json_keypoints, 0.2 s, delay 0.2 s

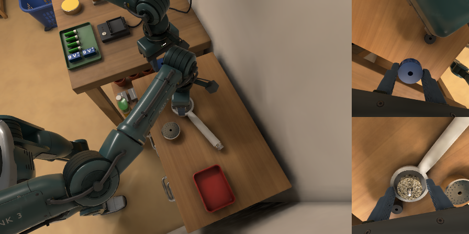R 577 -28 36, 0 0 -100, -41 -91 0, 60. L 566 100 90, -1 0 -100, -96 -27 1, 43. Base. Camera 472 -304 636, 11 37 -92, 92 -38 -5
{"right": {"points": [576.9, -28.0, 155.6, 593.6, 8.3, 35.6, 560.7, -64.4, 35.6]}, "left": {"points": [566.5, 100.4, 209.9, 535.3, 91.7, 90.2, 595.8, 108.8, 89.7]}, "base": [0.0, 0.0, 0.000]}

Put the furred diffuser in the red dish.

{"right": {"points": [577.5, -28.2, 155.2, 589.6, -2.3, 35.3, 566.2, -54.1, 35.2]}, "left": {"points": [566.5, 100.2, 209.8, 538.8, 92.5, 90.0, 592.2, 107.7, 89.5]}}
